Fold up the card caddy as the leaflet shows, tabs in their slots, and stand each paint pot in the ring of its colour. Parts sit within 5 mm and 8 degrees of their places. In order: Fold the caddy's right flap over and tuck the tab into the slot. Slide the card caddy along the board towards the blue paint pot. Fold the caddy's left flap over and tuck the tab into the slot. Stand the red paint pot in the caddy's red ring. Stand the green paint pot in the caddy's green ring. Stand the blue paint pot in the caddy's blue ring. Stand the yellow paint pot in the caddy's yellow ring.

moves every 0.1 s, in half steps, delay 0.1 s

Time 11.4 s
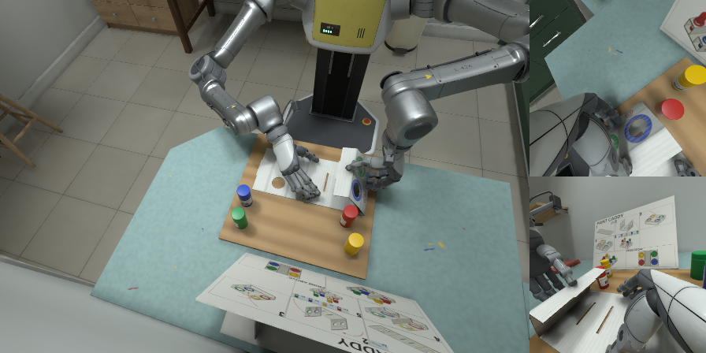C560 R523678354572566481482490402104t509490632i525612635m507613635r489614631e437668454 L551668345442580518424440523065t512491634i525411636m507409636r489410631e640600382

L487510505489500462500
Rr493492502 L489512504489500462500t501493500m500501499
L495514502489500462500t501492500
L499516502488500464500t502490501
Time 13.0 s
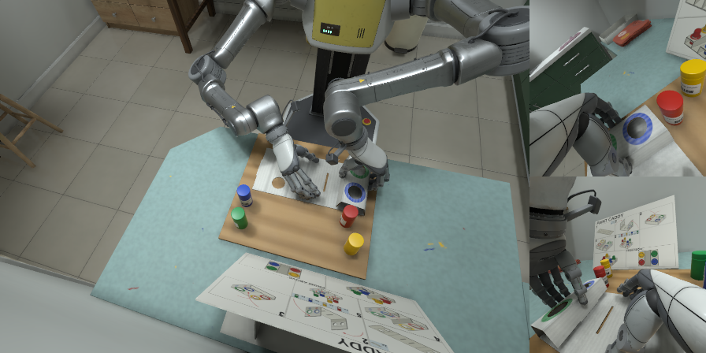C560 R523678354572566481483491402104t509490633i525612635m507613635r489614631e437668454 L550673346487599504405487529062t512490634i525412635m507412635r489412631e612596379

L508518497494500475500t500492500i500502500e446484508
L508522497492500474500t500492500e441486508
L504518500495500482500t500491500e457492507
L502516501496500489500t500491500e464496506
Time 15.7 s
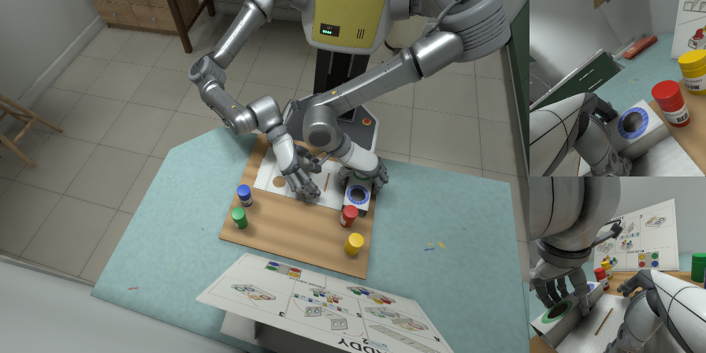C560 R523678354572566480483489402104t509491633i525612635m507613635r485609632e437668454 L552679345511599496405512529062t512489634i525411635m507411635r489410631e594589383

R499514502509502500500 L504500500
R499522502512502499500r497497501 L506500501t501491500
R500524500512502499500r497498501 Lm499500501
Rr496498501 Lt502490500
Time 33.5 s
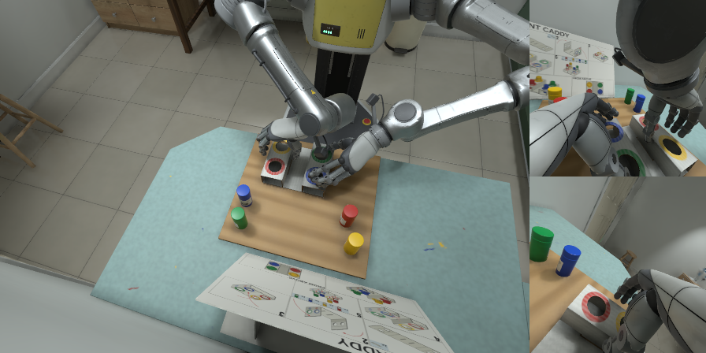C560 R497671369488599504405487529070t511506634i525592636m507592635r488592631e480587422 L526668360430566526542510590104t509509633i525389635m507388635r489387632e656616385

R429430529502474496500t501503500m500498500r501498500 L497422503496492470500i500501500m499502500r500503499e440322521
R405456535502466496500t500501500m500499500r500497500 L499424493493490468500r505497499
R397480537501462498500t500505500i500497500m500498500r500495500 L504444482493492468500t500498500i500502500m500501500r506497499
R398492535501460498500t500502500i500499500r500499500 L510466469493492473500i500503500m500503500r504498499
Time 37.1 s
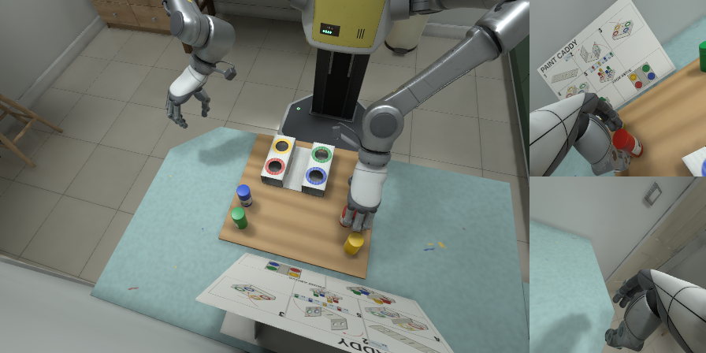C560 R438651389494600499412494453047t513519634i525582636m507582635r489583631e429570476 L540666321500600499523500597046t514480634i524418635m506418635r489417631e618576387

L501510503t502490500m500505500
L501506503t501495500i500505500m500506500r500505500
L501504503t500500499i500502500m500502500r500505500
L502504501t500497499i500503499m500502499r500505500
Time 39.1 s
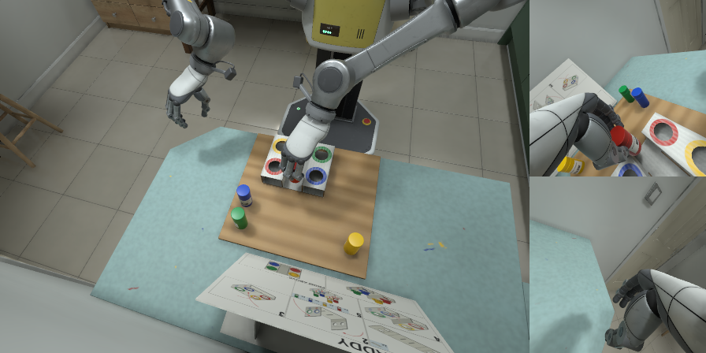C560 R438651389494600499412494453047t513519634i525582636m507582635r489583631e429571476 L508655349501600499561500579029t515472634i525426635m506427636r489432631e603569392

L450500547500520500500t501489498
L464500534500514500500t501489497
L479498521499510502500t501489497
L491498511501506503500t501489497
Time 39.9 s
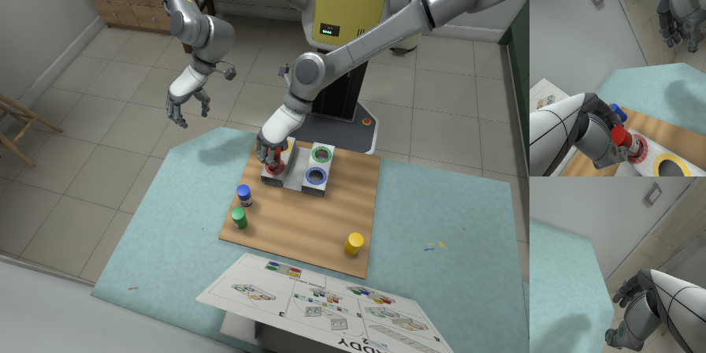C560 R438651389494600499412494453047t513519634i525582636m507582635r489583631e429570476 L494656360500600500575500567029t515472634i525426635m506427636r489432631e595570392

Lt500489497
Lt500489497
L504498502t500489497
L506498501t500489498
Lt500489498
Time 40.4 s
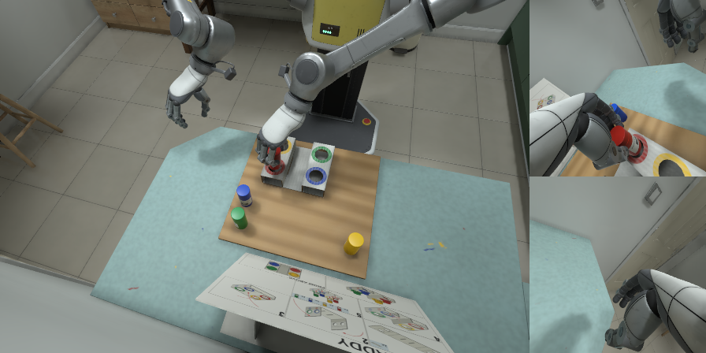C560 R438651389494600499412494453047t513519634i525582636m507582635r489583631e429571476 L494656360500600500575500567029t515472634i525426635m506427636r489432631e595570392

Lt500489498
Lt500489497
Lt500489497
L501502503499500497500t500489497
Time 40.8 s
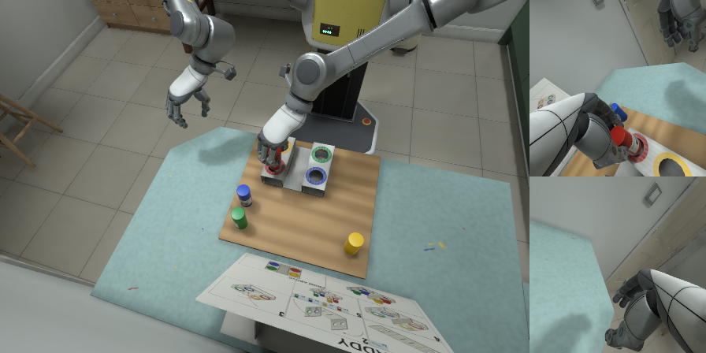C560 R438651389494600499412494453047t513519634i525582636m507582635r489583631e429571476 L495656360500600500574500567029t515472634i525426635m506427636r489432631e595570392

L501510503500500496500t500489498
L499522502t500489498
L502532501t500489498
L502536501t500489497
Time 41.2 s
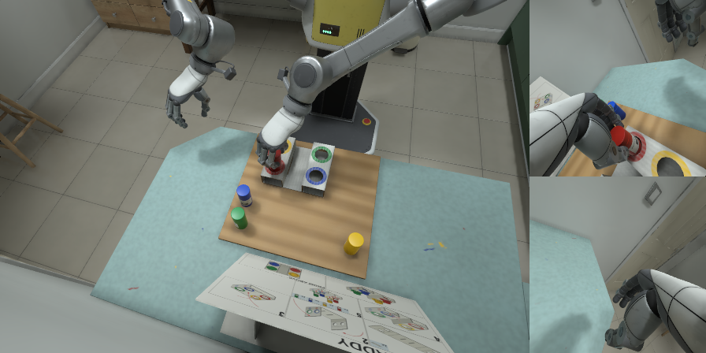C560 R438651389494600499412494453047t513519634i525582636m507582635r489583631e429571476 L494660360502600500574499567029t515472634i525426635m506427636r489432631e594571392

L504536502t500489497e487524490
L504532502t500494498i500503499m500502499
L504522502t500500501i500501500m500501500
L502510501500500500500t500501500i500499500m500499500r500499500
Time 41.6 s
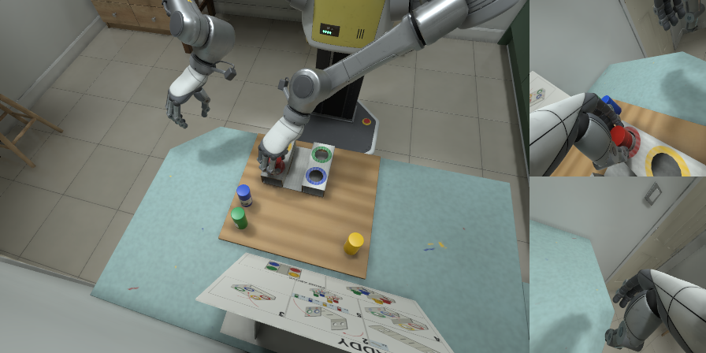C560 R438651389494600499412494453047t513519634i525582636m507582635r489583631e429571476 L494667360502600500574499567030t515472634i525426635m506426635r489432631e592575390

hold
L503496503t500500499i500499500m500498500r500498500
L503492503t500501500i500498500r500498500
L502480501t499505500i500495500m500495500r500495500
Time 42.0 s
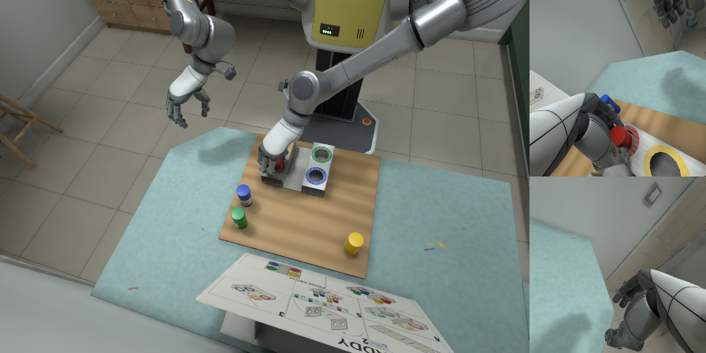C560 R438651389494600499412494453047t513519634i525582636m507582635r489583631e429571476 L495668360502600500574498567033t515474634i525424635m506425636r489431631e592576389

L502466501t499508500i500492500m500493500r500489500
L497448492i500494500r500489500
L488432479i500498500r500492500
L474444455t500501500r500496500e472490513
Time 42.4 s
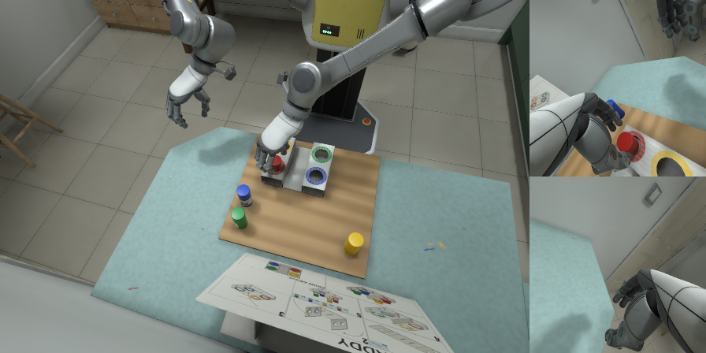C560 R438651389494600499412494453047t513519634i525582636m507582635r489583631e429571476 L494662360502600500575499567046t513480634i525417635m506418636r489421631e593573391

L456476432499500502500e450526499
L447506414e439562485
L444516406e431584482
L445514409e427596486
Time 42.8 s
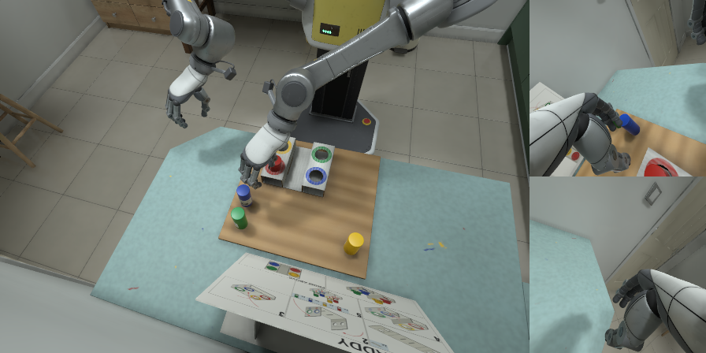C560 R438651389494600499412494453047t513519634i525582636m507582635r489583631e429571476 L484656344502600500575498567048t513481634i525417635m506418636r489417631e584576392

L445512413497500503500e418604496
L455512426e418600506
L467510443e422588517
L480506462e435572521
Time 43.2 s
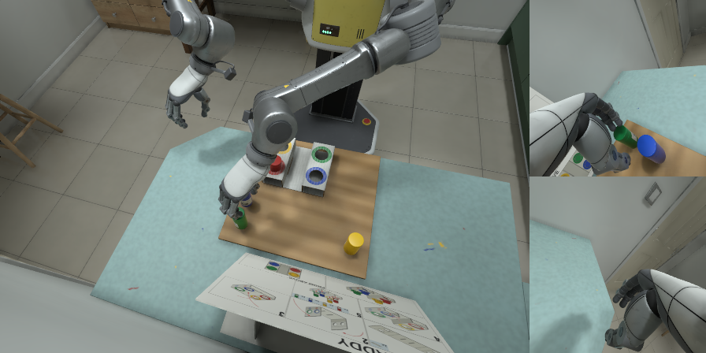C560 R438651389494600499412494453047t513519634i525582636m507582635r489583631e429570476 L473659327501600500575499566048t513481634i525417635m506417636r489417631e569595391

L489504480e451550521
L497504492499498502500
R504496502 L501500498
hold
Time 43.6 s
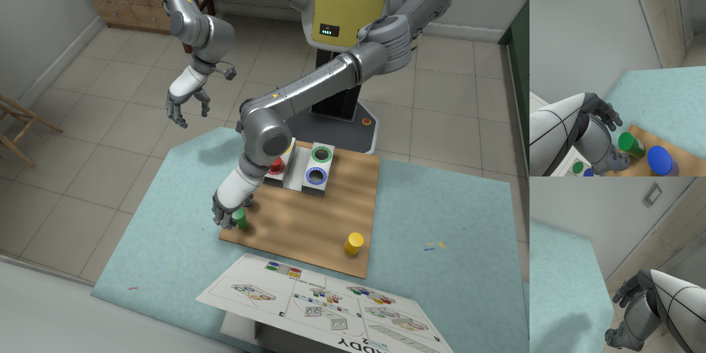C560 R438651389494600499412494453047t513519634i525582636m507582635r489583631e429571476 L470660322500600500575500567048t513481634i525417635m506417636r489417631e559605394

hold
hold
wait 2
L506496507
L507496508
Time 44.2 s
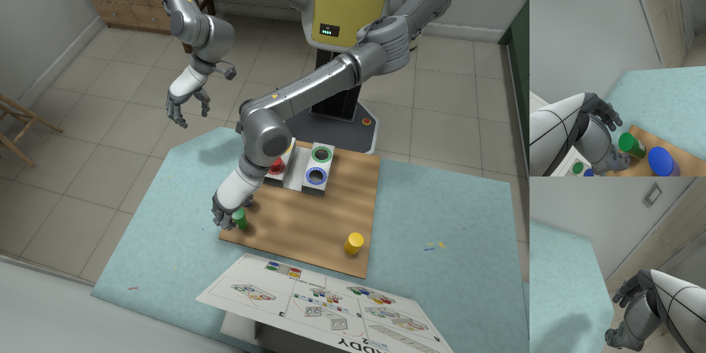C560 R438651389494600499412494453047t513519634i525582636m507582635r489583631e429571476 L470660322500600500574500567048t513481634i525417635m506417636r489417631e559605394

hold
hold
hold
L504510502
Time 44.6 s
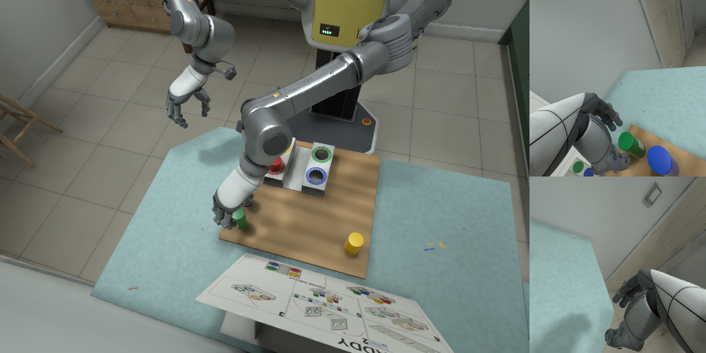C560 R438651389494600499412494453047t513519634i525582636m507582635r489583631e429571476 L470660322500600500574500567048t513481634i525417635m506417636r489417631e560604394

L503522499
L504530500
L505532502t500498500i500502500m500502500r500502500
L505526504t501494500i500505500m500506500r500505500
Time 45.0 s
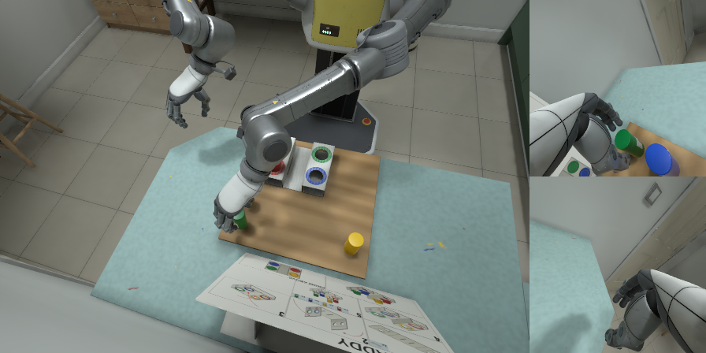C560 R438651389494600499412494453047t513519634i525582636m507582635r489583631e429571476 L470664322500600500574500567048t513481634i525417635m506417636r489417631e559607394

L505518504t501491500i500508500m500509500r500508500
L505510504t502490500m500506500
L505504504t501496500i500505500m500506500r500505500
L505502504t500501500i500502500m500501500r500505500
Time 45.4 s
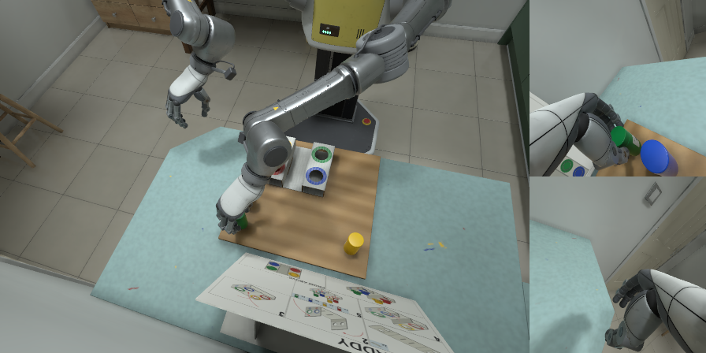C560 R438651389494600499412494453047t513519634i525582636m507582635r489583631e429571476 L470668322500600500574500567031t515472634i525425635m506426636r489425631e559610393

L505504504t500497499i500502499m500502499r500506500
L505502504t501491498i499504499m500502499
L505494504t501488498i499505499m500503499
L505480504t501490498
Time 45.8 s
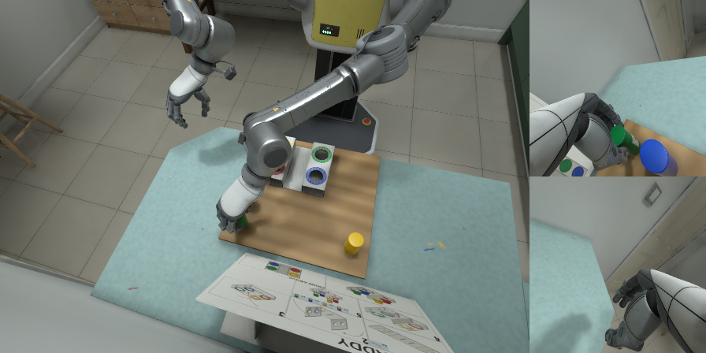C560 R438651389494600499412494453047t513519634i525582636m507582635r489583631e429571476 L470669322500600500574500567030t515472634i525426635m506427635r489431631e559610393

L505464504t501490498i500507499m500504499r500501500
L506436505t500490498m500505499
R504498500500498500500 L508414506t500490498e485466518
R511500490500492500500 L513400510t500490497
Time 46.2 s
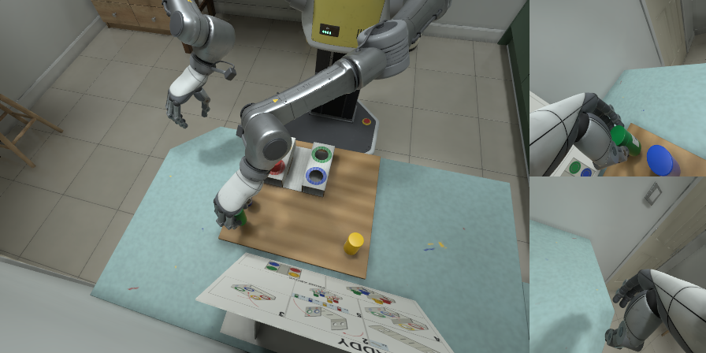C560 R438651389494600499412494453047t513519634i525582636m507582635r489583631e429571476 L470660322500600500574500567029t515471634i525426636m506427636r489432631e559607394

R519502478500486500500 L519404520t500489497
R527504464500482500500 L539436531500496500500t500489497
R533504458500478500500 L556476541500492500500t500489497
R536504455501476498500 L565500550500492500500t500490497e587422487
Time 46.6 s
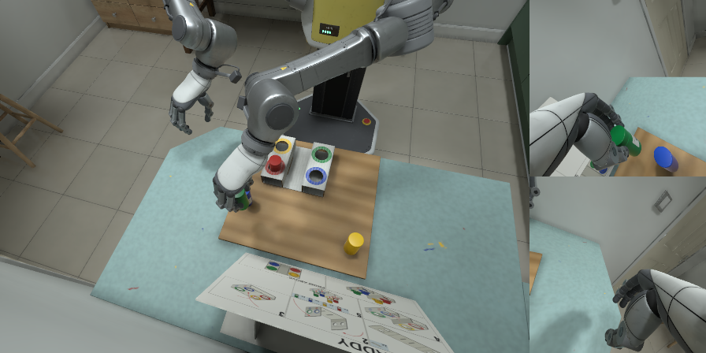C560 R442652383494600499418495444047t513519634i525582636m507582635r489583631e430571473 L475644326500600499573500568028t515471634i525426636m506427636r489432631e566593393

R539506448501470498500e516510461 L572508559500492500500t500490498e582422498
R545508439499466497500e518512456 L579514567502490501500t500490498e581426506
R551510433499464497500 L587520570502490501500t500490498
R551510431499462497500 L588522571503490499500t500489497
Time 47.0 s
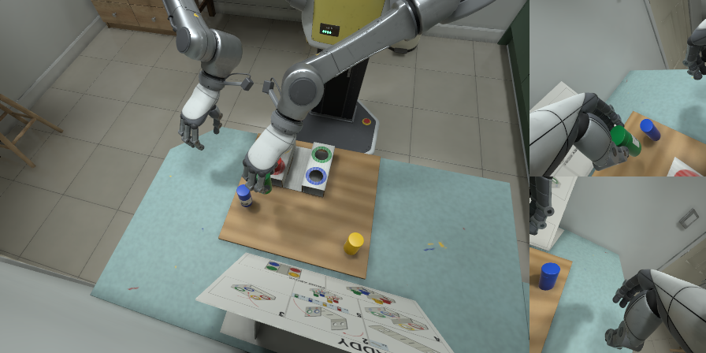C560 R450654371496600499432497427047t513519634i525582636m507582635r489583631e433572466 L490647338500600498568501573029t515472634i525426636m506427636r489432631e585574392

R550510430499462497500 L587520570503490499500t501489497
R549510432499462497500 L585520570503488499500t500489498e568466511
R551510431499462497500 L587520570503488499500t500490498e567476508
R551510433499464497500 L586520568503490499500t500490498e568486505
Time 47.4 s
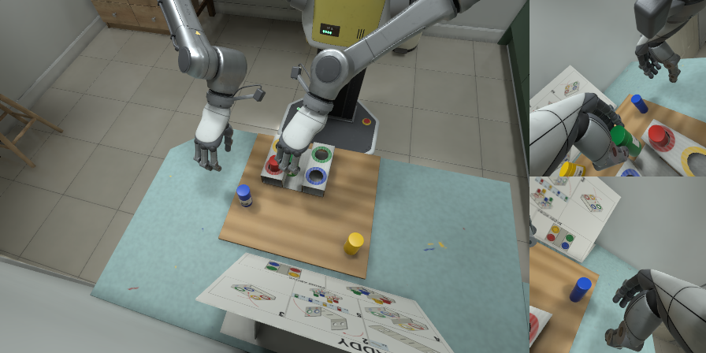C560 R460656356498600500455499411047t513519634i525582636m507582635r489583631e436578456 L508651352500600499562501579029t515472634i525426636m506427636r489432631e601564395

R548510434499464497500 L583518564501490498500t501489497e565492501
R543508440499466497500 L575518561501492498500t501489497e556496502
R532506453499474497500 L557514548503494499500t501489498
R524504467499482497500 L541510534503496499500t500490498
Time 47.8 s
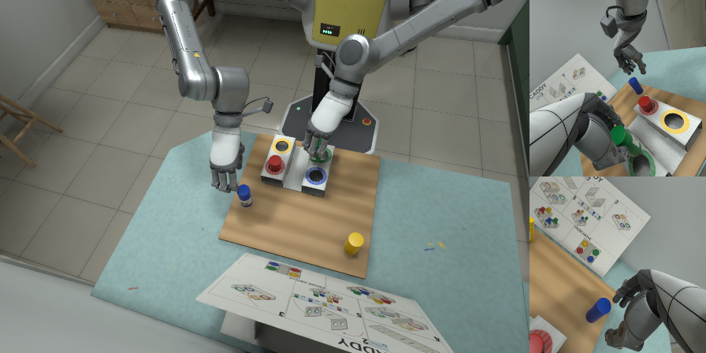C560 R470658343499600500478500402047t513519634i525582636m507582635r489583631e440586446 L524655365499600499557501582028t515471634i525426636m506427636r489432631e616561396

R515502481499488497500 L525506522501496498500t500490498m500504498
R509502491498494499500 L514504513t501489497
L506500507t501489497
Lt501489498
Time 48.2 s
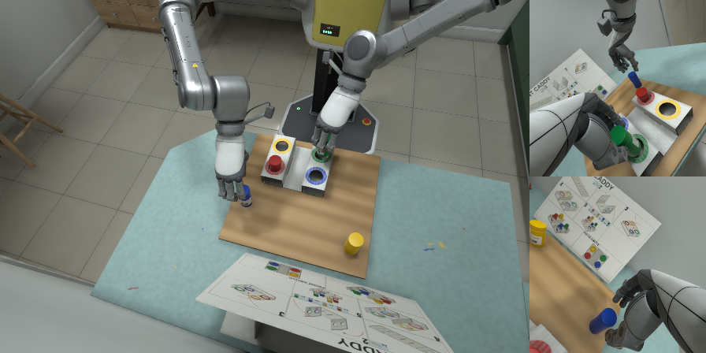C560 R473660339500600500485500401047t513519634i525582636m507582635r489583631e441590442 L529656369500600499555501584028t515471634i525426636m506427635r489432631e621561397

R502496501 Lt500490498
Lt500490498
Lt501490498
R501498503 Lt501489498
L500500500t501489498i498507498
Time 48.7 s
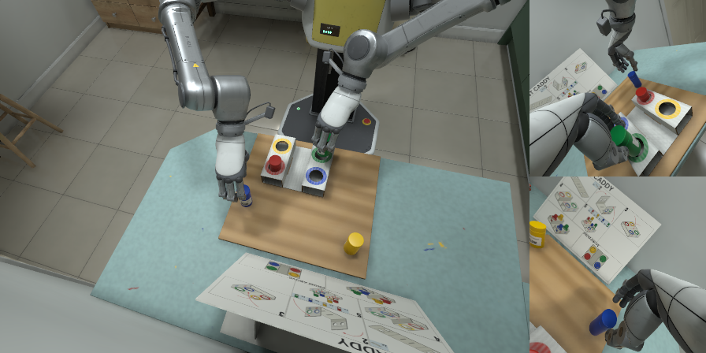C560 R473659338500600500485500401047t513519634i525582636m507582635r489583631e442590442 L529656369500600499555500584029t515472634i525426636m506427635r489432631e621561397

L498500499t501489498
Lt501489497i499507498
Lt501489497
Lt501489497
